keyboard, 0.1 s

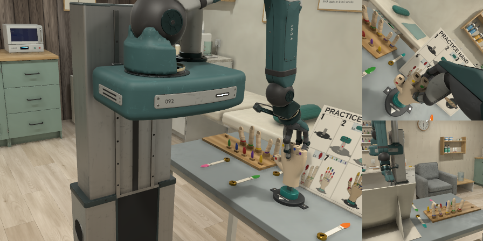R 372 430 1044, 2 100 -2, 83 0 56, 24, tips 15 26 124, 21 65 126, 4 66 126. Base. Camera 587, 1 31 95, 100 -5 0

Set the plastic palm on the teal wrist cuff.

> x15
